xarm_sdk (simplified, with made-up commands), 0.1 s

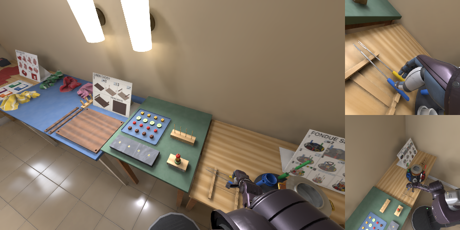R 229 -414 64, 0 0 -100, 78 -63 0, 17, tips 13 24 105, 17 54 105, 3 54 105, -11 55 102, -23 56 91. Base. Head -17 47. Camera 125 -26 822, 65 -20 -73, -29 -96 0
arm.set_servo_cartesian([228.9, -413.6, 64.0, -179.9, 0.0, 50.8])
arm.set_gripper_position(184)
arm.move_thumb(12.7, 24.2, 104.8)
arm.move_index(17.5, 54.3, 105.4)
arm.move_middle(2.9, 54.3, 105.4)
arm.move_ring(-10.9, 55.5, 102.4)
arm.move_little(-23.4, 56.3, 91.3)
base.move(0.0, 0.0, 0.0)
head.move(-17.2, 47.1)

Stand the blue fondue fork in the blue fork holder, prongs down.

arm.set_servo_cartesian([227.7, -413.2, 50.7, -179.9, -0.1, 49.8])
arm.set_gripper_position(185)
arm.move_thumb(12.8, 23.7, 104.8)
arm.move_index(17.5, 54.8, 105.4)
arm.move_little(-23.3, 55.8, 91.2)
base.move(0.1, 0.0, 0.0)
